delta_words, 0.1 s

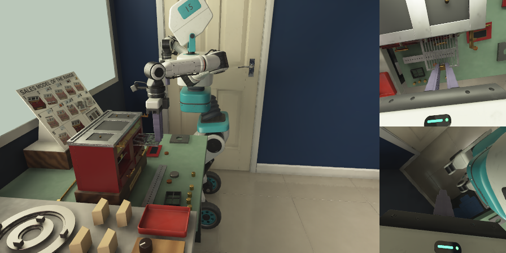R -156 384 1724, 0 100 0, 62 0 -78, 0. L -125 414 896, 0 100 1, 12 -1 99, 17. Base. Camera 592, 0 38 92, 100 1 0

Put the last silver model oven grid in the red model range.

R right 0 L left 21 away 2 tipaway 0 close 17 B500500500
